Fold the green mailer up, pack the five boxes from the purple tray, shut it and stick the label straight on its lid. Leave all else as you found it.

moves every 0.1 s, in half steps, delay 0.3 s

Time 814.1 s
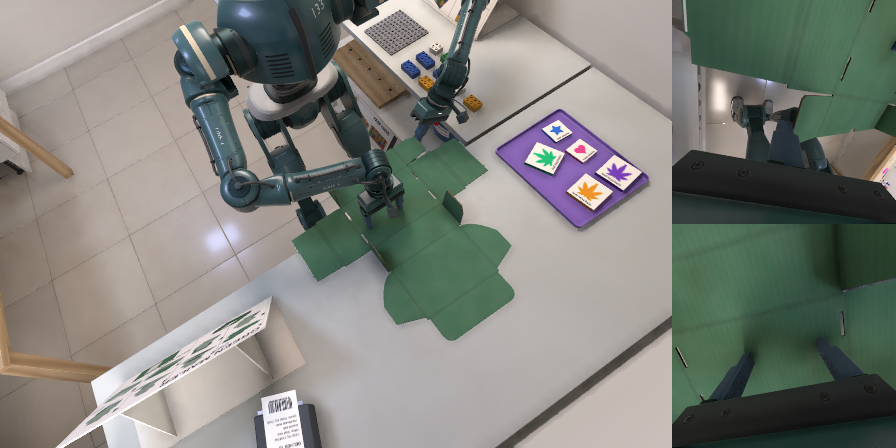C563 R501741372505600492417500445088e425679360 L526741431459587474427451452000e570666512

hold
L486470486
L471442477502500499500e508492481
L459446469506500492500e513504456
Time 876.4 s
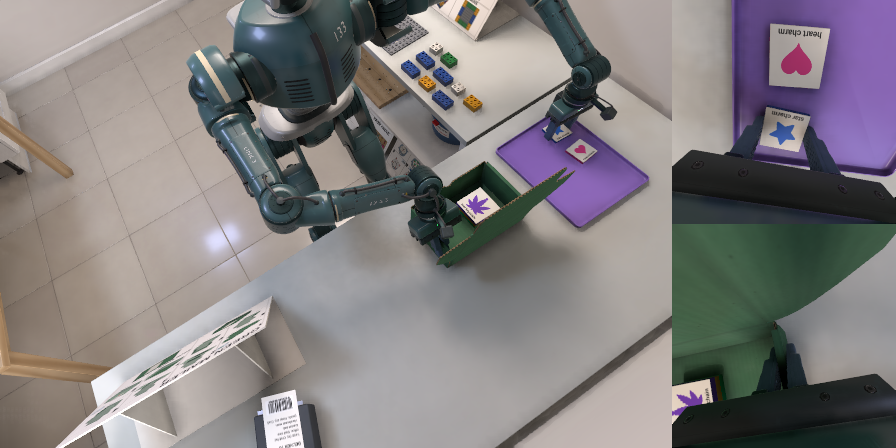C563 R536732340522590463415500447009e451671342 L624740428500600500412500452054e586654485

L492436491
L473438473
L452456451
L439464439501498502500e503482479
L433466434e506480472
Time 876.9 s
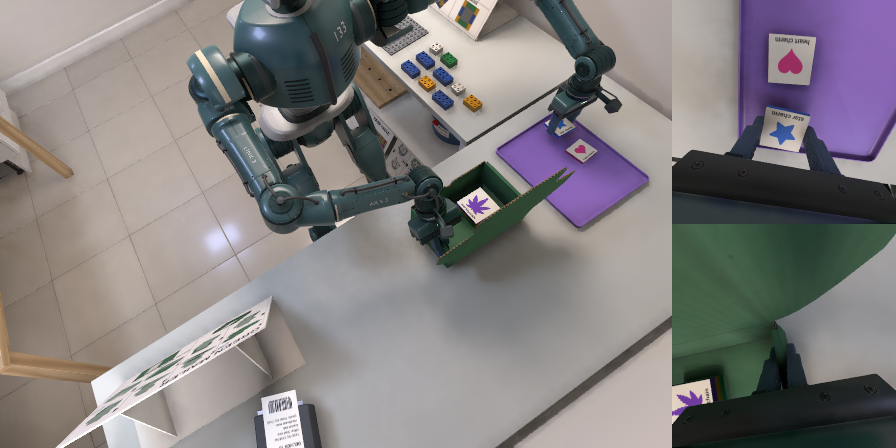C563 R536732340522590463415500447009e451671342 L622731426500600499412500452054e585652487

L433468434500498500500e506484466
L433470434500498500500e505480462
L431472435
L431474432500498503500
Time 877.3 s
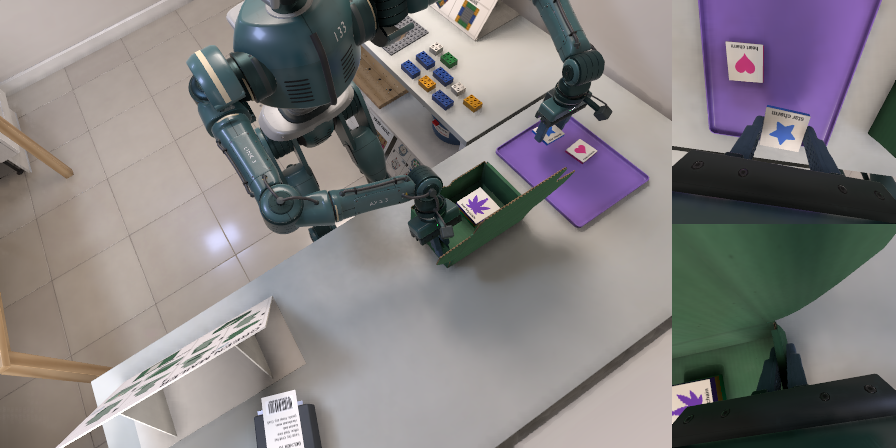C563 R536732340522590463415500447009e451671342 L608722413500600500413500451054e586649484

L431482432
L429490432500498500500
L427498430500498500500
L429502429498498501500e493486425
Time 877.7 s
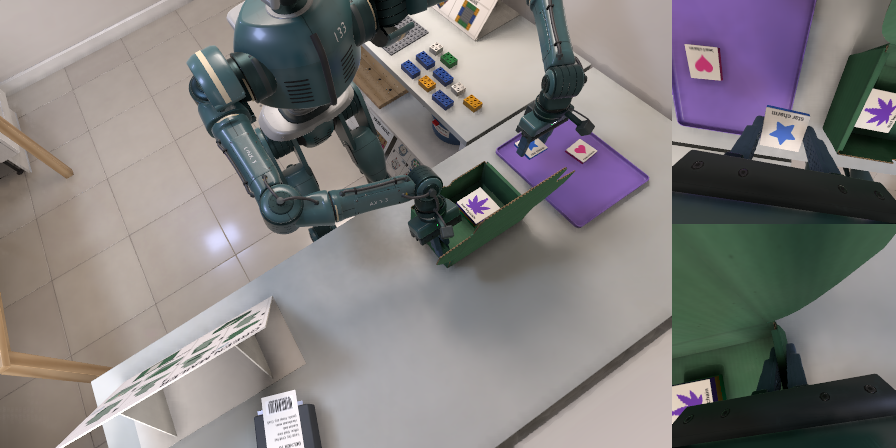C563 R536732340522590463415500447009e451671342 L593716399500600500414500450054e587645474

L430502431498498501500e489488424
L431502432500498500500e485490425
L435510437500498500500e482496427
L444524445
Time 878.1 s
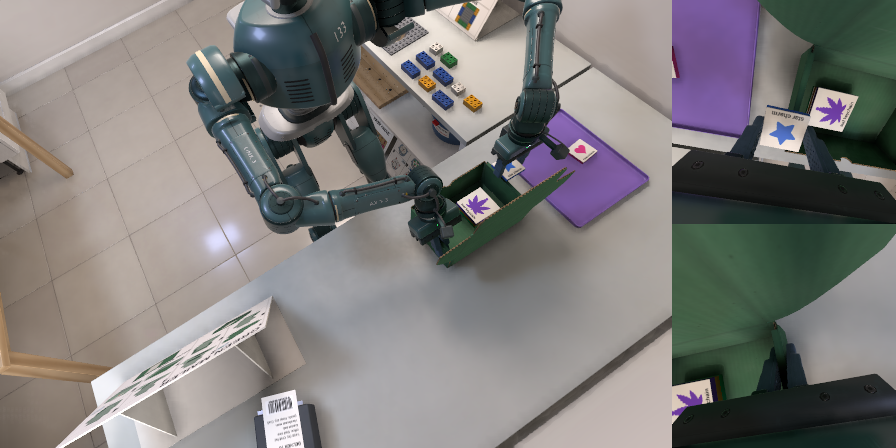C563 R536732340522590463415500447009e451671342 L576715384500600500414500448054e587642458

L466552465
L486576486
L497570497
L502548499
